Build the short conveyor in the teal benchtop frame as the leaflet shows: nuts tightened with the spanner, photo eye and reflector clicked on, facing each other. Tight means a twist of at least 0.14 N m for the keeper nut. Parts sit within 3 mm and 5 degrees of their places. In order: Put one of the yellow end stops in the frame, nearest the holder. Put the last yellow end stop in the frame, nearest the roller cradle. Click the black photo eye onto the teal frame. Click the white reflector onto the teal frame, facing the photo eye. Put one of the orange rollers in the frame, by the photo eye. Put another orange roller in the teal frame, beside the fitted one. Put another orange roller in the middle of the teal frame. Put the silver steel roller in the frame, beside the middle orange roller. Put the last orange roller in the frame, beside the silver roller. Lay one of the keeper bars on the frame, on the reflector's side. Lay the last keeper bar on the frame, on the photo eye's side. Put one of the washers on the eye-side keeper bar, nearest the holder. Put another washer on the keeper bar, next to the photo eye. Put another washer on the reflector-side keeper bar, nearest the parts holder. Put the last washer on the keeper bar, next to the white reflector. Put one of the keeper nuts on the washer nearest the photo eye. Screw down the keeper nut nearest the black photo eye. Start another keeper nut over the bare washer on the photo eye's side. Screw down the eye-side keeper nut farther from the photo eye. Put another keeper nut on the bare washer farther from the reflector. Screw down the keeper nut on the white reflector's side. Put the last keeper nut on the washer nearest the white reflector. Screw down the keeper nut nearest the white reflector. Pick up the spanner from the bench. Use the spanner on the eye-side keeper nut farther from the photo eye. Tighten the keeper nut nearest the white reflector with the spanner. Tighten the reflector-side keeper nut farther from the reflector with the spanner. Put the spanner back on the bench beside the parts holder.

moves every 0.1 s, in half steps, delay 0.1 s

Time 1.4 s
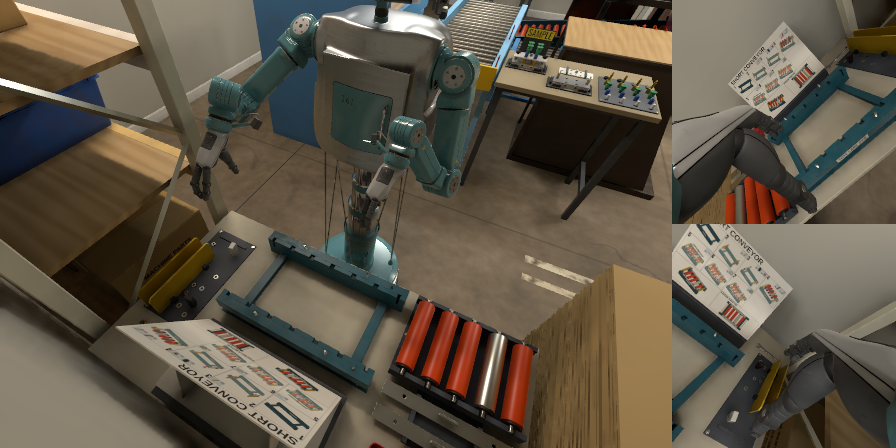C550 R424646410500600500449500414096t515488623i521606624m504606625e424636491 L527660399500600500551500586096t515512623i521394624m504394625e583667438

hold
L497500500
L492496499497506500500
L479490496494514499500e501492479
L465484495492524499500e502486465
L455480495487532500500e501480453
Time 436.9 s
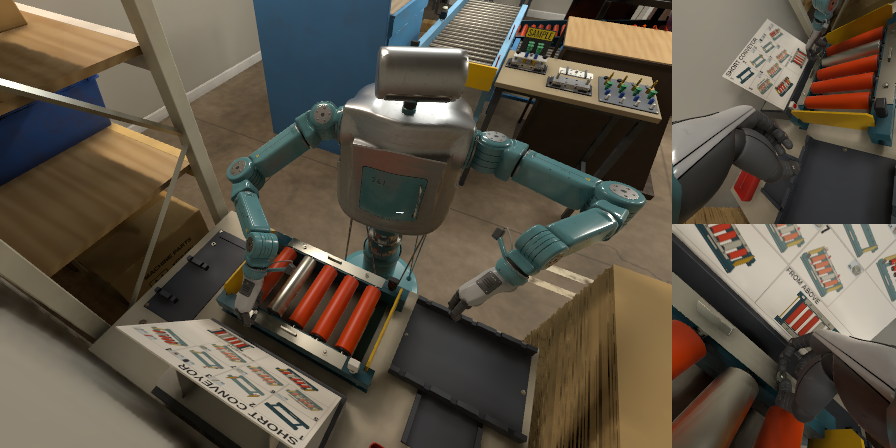C550 R443718351499600499453499412000t512536606i524556607m506544572e430668442 L575674335499600500589501545020t515471625i521436625m504436625e660633379

Rt506503498i497497498
Rt505504498
Rt504504498
Rt502499500i499502500
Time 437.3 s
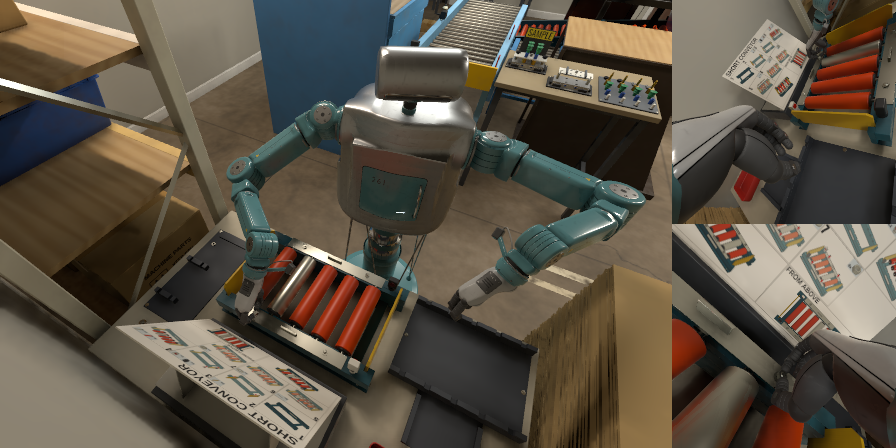C550 R443718351499600499453499412001t517535606i519558607m506544572e430668442 L575674335499600500589501545020t515471625i521436625m504436625e660633379

Rt502497500i499505500
Rt500497499
Rt496499499i504503499
Rt491501500i508499500
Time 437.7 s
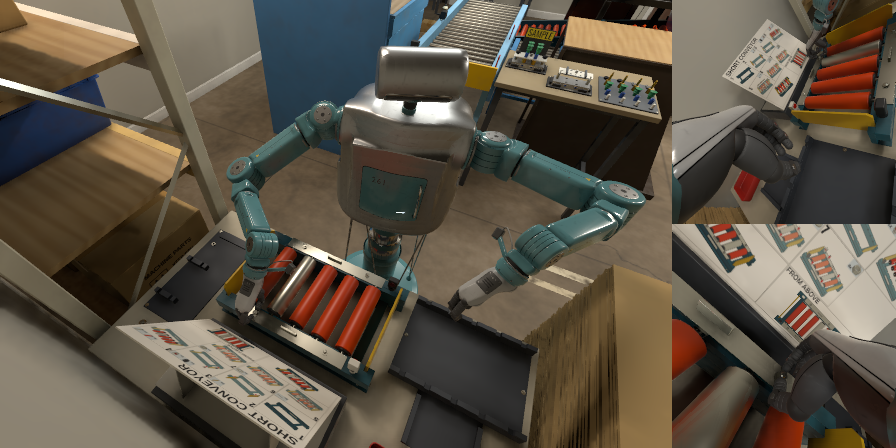C550 R443718351499600499453499412006t519532605i518562607m506544572e430668442 L575674335499600500589501545020t515471625i521436625m504436625e660633379

Rt490502501i510496500
Rt492503500i506495500
Rt498504500i502495499
Rt502506499i497494498
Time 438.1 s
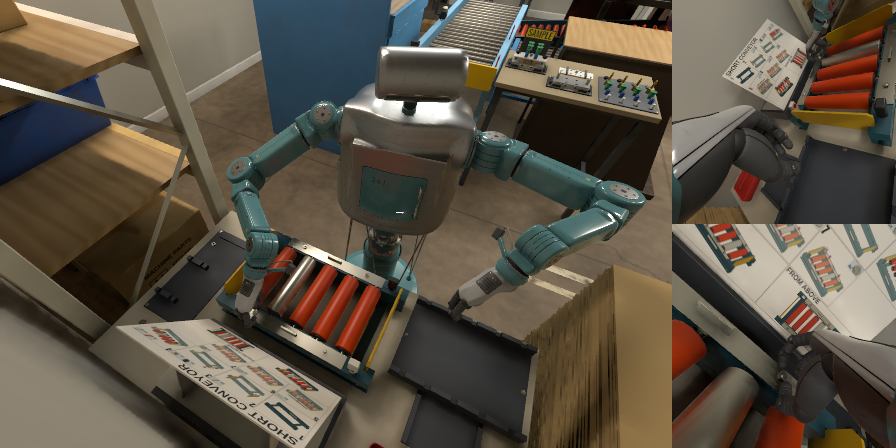C550 R443718351499600499453499412003t508534606i528559607m506544572e430668442 L575674335499600500589501545020t515471625i521436625m504436625e660633379

Rt505507499i496493498
Rt504504499i496495499
Rt505503499
Ri497497498
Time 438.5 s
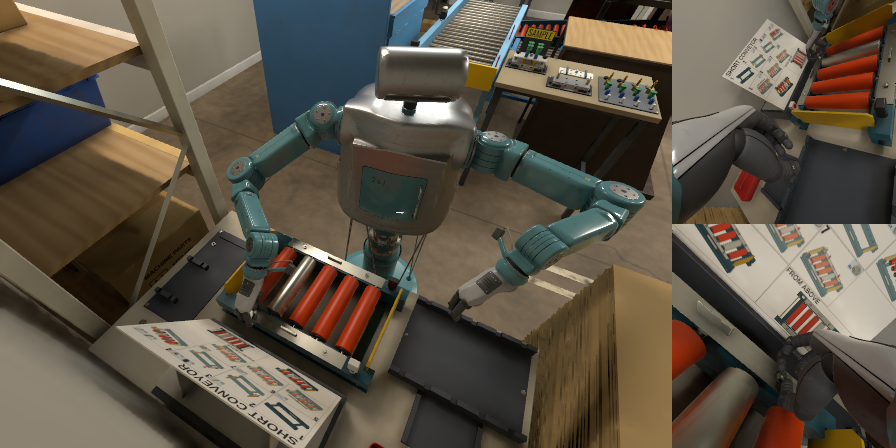C550 R443718351499600499453499412000t509538606i526556607m506544572e430668442 L575674335499600500589501545020t515471625i521436625m504436625e660633379

Rt505502498i496497497
Rt506502498
Rt506503498i496497498
Rt506503498i497497498
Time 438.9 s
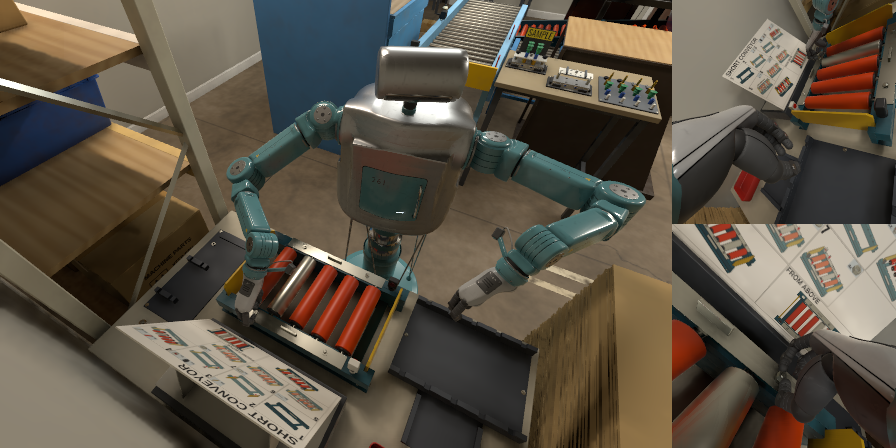C550 R443718351499600499453499412000t512536606i523557607m506544572e430668442 L575674335499600500589501545020t515471625i521436625m504436625e660633379

Rt505504498
Rt504504498
Rt502499500i499501500
Rt502498499i499504499
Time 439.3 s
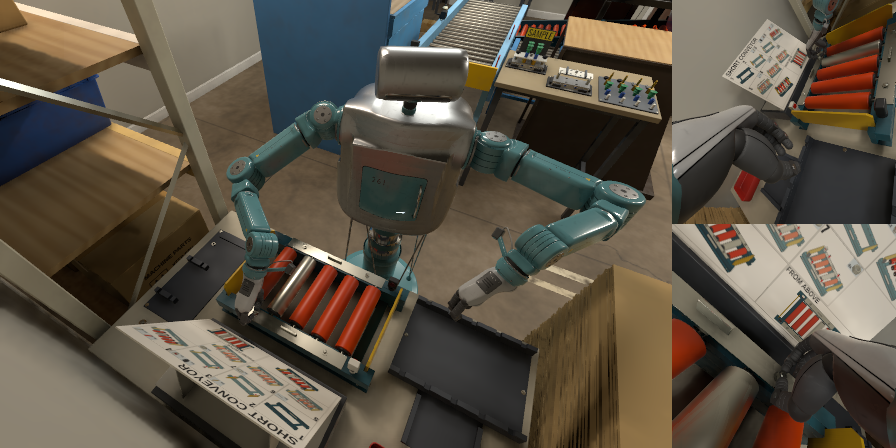C550 R443718351499600499453499412001t517535606i519558607m506544572e430668442 L575674335499600500589501545020t515471625i521436625m504436625e660633379

Rt501497499i499505499
Rt498498499i502503499
Rt493500500i506500500
Rt490502500i509497500
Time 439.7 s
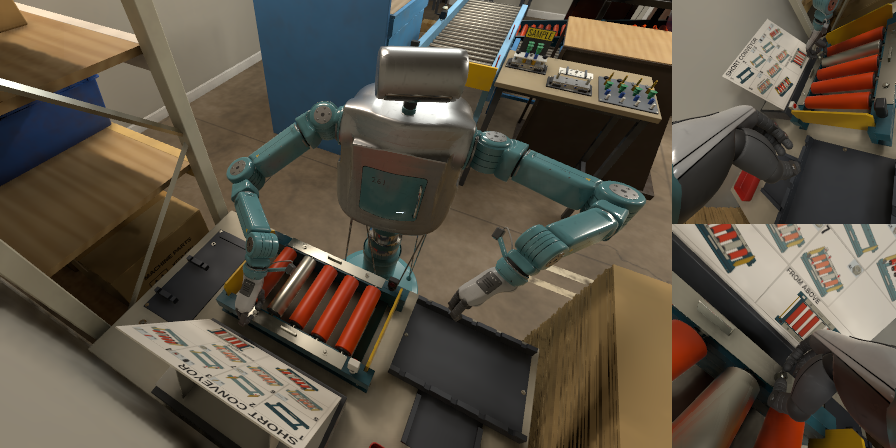C550 R443718351499600499453499412007t518532605i519562606m506544572e430668442 L575674335499600500589501545020t515471625i521436625m504436625e660633379

Rt490503500i508496500
Rt495503500i504495500
Rt501505499i499494499
Rt505507499i496493499
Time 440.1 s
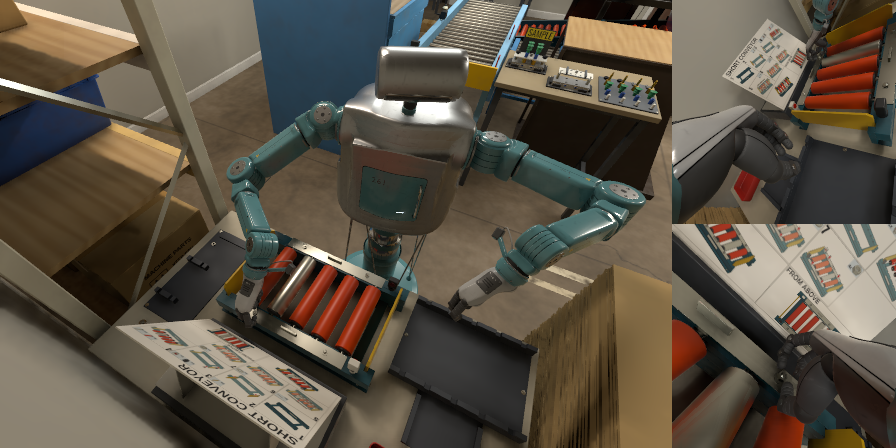C550 R443718351499600499453499412002t507534605i528559607m506544572e430668442 L575674335499600500589501545020t515471625i521436625m504436625e660633379

Rt505505499
hold
Rt505503499i497497498
Ri496497497
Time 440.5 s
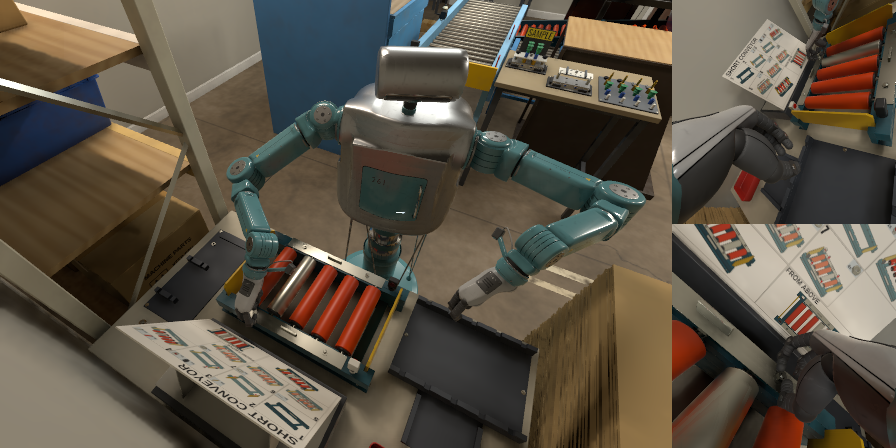C550 R443718351499600499453499412000t509537605i526556608m506544572e430668442 L575674335499600500589501545020t515471625i521436625m504436625e660633379

Rt506502498i495497497
Rt507502498
R503502500t507502499i496497498
Rt507503498
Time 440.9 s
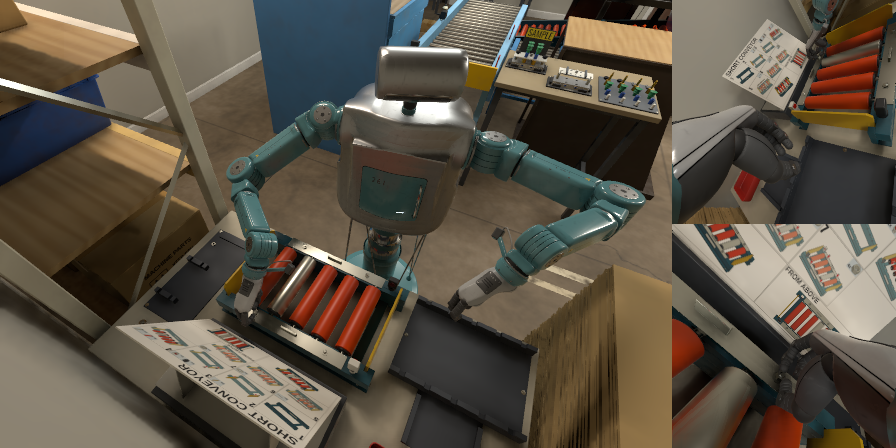C550 R442718351499600499453499412000t511536605i522557607m506544572e430668442 L575674335499600500589501545020t515471625i521436625m504436625e660633379

Rt507503498
Rt504499500i499501500
Rt504498500i500503500
Rt503497500i499505500
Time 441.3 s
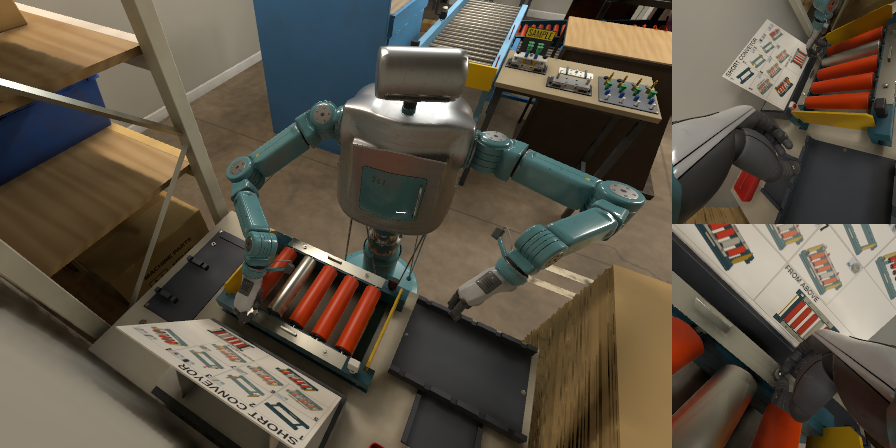C550 R442718351499600499453499412001t516535605i519558607m506544572e430668443 L575674335499600500589501545020t515471625i521436625m504436625e660633379

Rt500497500i500504500
Rt495499500i504502500
Rt491501500i509499500
Rt490502500i510496500
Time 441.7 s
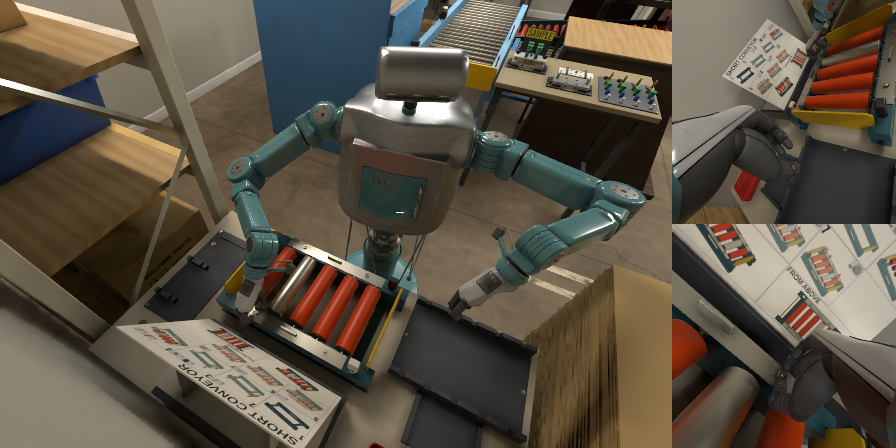C550 R443718351499600499453499412007t517532606i519563607m506544572e430668442 L575674335499600500589501545020t515471625i521436625m504436625e660633379

Rt494503499i506495499
Rt499504499i501494499
Rt503506499i496494498
Rt504507499i495494498
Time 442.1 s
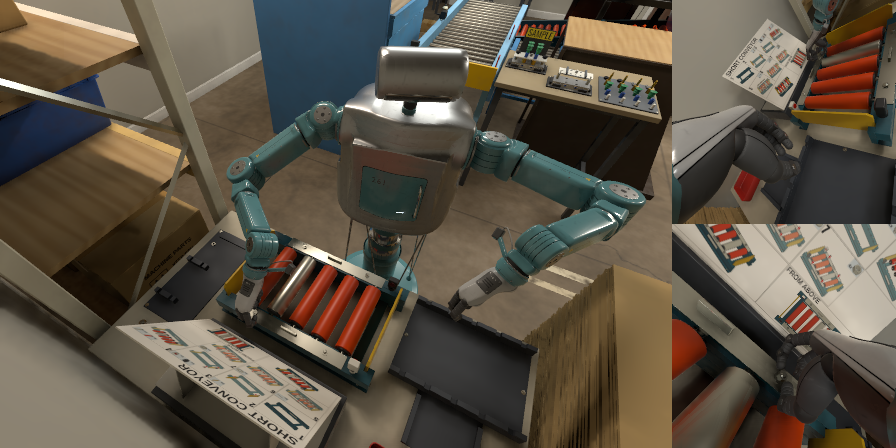C550 R443718351499600499453499412001t508535605i528558607m506544572e430668442 L575674335499600500589501545020t515471625i521436625m504436625e660633379

Rt504504500
Rt504503499
Rt505503498i498496498
Ri497497498
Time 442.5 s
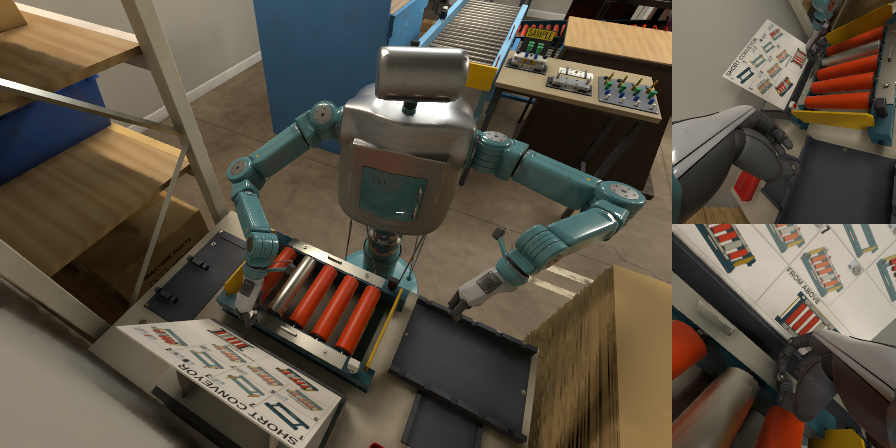C550 R443718351499600499453499412000t510537606i525556607m506544572e430668442 L575674335499600500589501545020t515471625i521436625m504436625e660633379

Rt506503498i496497498
Rt506503498i495497498
Rt506503498
Rt506504498
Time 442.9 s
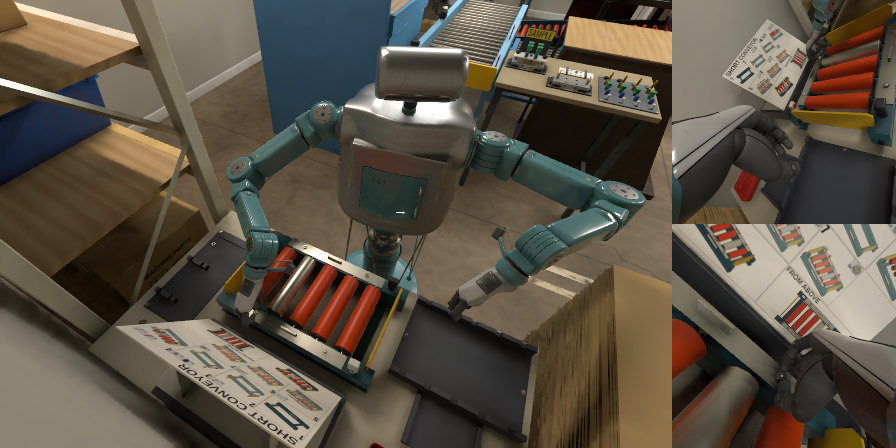C550 R443718351499600499453499412000t513536606i521557607m506544572e430668442 L575674335499600500589501545020t515471625i521436625m504436625e660633379

hold
Rt503499500i499502500
Rt503497499i499505499
Rt501497499
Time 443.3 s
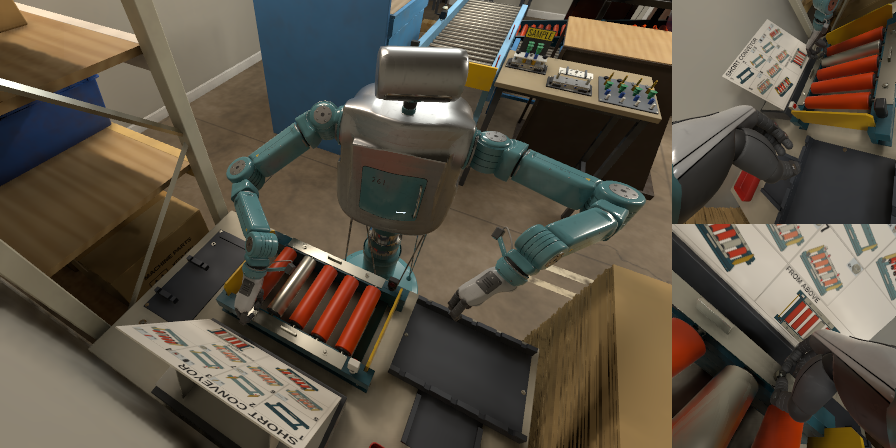C550 R443718351499600499453499412002t517535606i519558608m506544572e430668443 L575674335499600500589501545020t515471625i521436625m504436625e660633379

Rt497498500i503503500
Rt492500500i507500500
Rt489502500i509497500
Rt491503500i507495500
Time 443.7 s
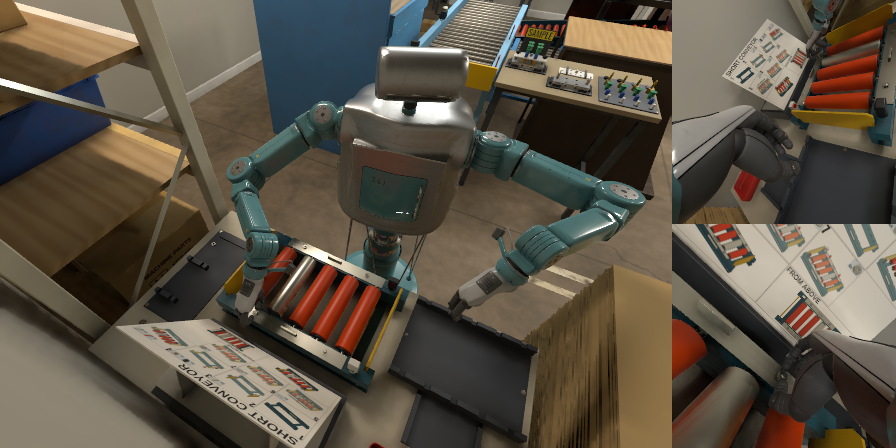C550 R443718351499600499453499412007t515532605i521563607m506544572e430668442 L575674335499600500589501545020t515471625i521436625m504436625e660633379

Rt497504500i503495499
Rt502506500i498494499
Rt505507499i496493498
Rt505505499
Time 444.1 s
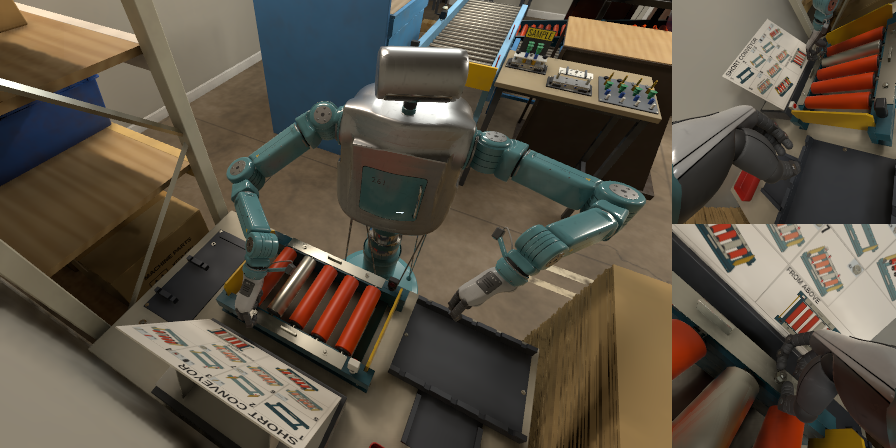C550 R443718351499600499453499412000t508536605i527557606m506544572e430668442 L575674335499600500589501545020t515471625i521436625m504436625e660633379

Rt504503499
Rt504502498i496497498
Rt505502498
Rt506502498i496497498
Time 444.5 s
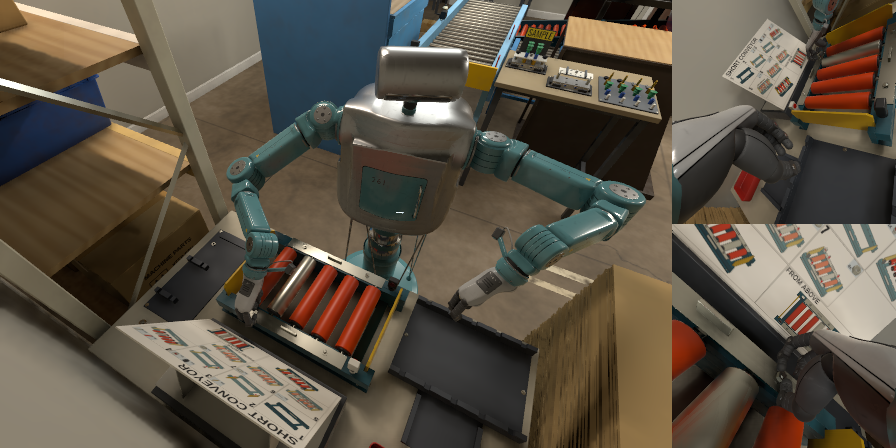C550 R443718351499600499453499412000t510537606i526556607m506544572e430668442 L575674335499600500589501545020t515471625i521436625m504436625e660633379

Rt506503498i496497498
Rt505504498
Rt505504498i497496498
hold
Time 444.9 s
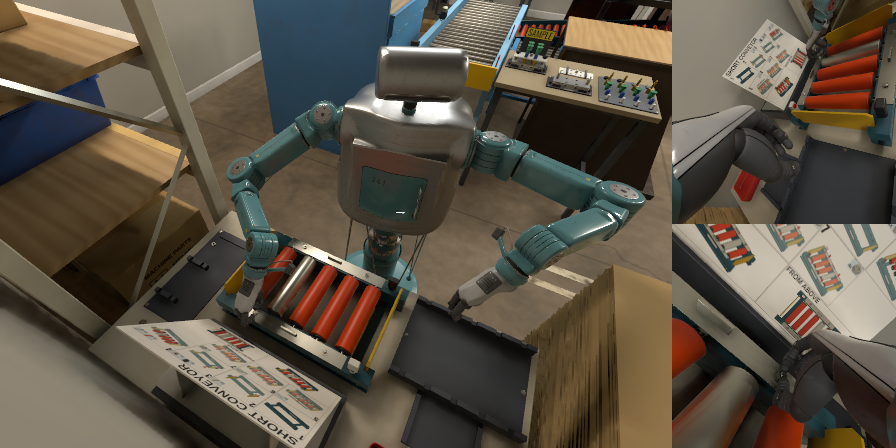C550 R443718351499600499453499412001t515535606i520558607m506544572e430668442 L575674335499600500589501545020t515471625i521436625m504436625e660633379

Rt503499500i499501500
Rt502498499i499504499
Rt502497499i500505499
Rt499498499i501503499
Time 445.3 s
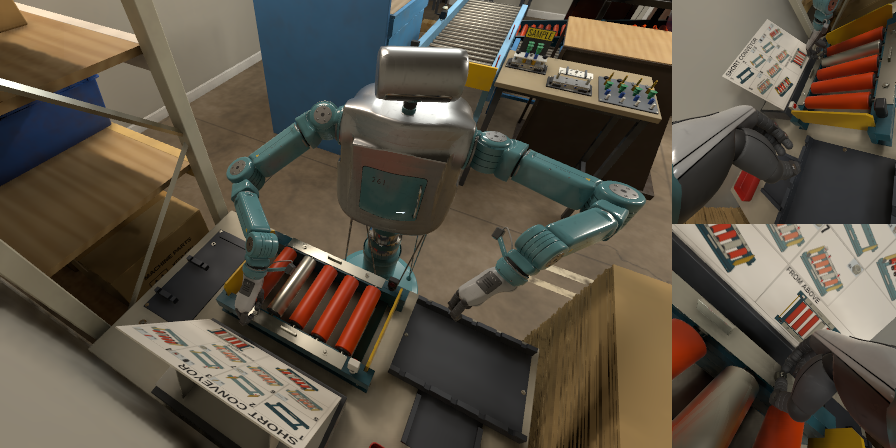C550 R443718351499600499453499412003t518534606i518559607m506544572e430668442 L575674335499600500589501545020t515471625i521436625m504436625e660633379

Rt494500500i505501500
Rt490502500i509498500
Rt490502500i509496500
Rt494503500i505495500
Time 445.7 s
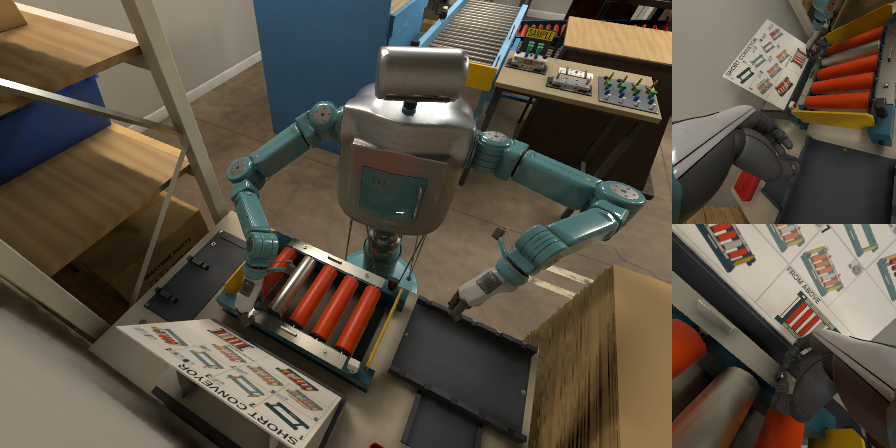C550 R443718351499600499453499412006t513533605i523562607m506544572e430668442 L575674335499600500589501545020t515471625i521436625m504436625e660633379

Rt500505500i500494499
Rt503507499i496493498
Rt505506499i496494499
Rt504503499i496496499
